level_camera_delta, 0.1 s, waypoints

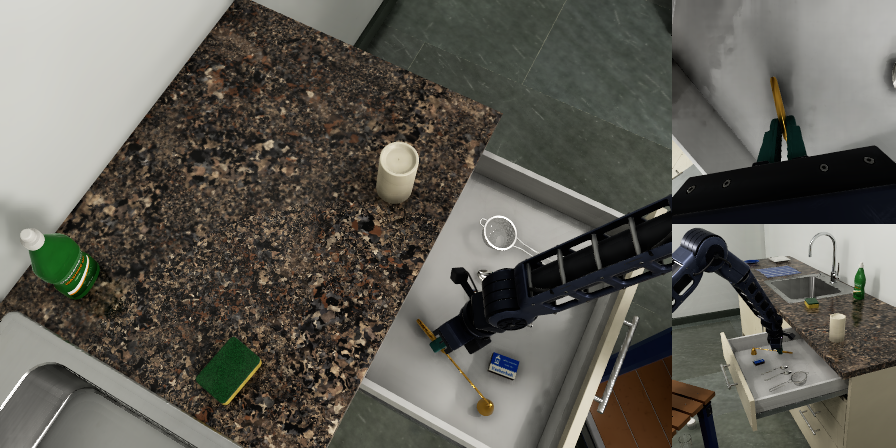R 192 1206 248, -37 92 -13, 77 39 50, 9. Camera 1234, 0 93 38, 100 0 0

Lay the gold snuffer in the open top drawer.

R500507500500500500491
